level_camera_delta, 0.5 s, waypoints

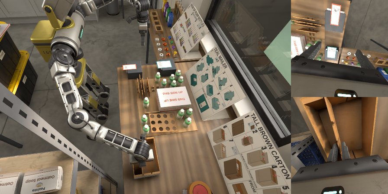R 8 884 176, 0 100 0, 99 0 15, 14. L 2 654 893, 0 100 0, -8 0 100, 110. Base. Camera 948, 3 84 55, 100 -4 0

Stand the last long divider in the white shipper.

R500484500499500500500 L499500500 B500500500
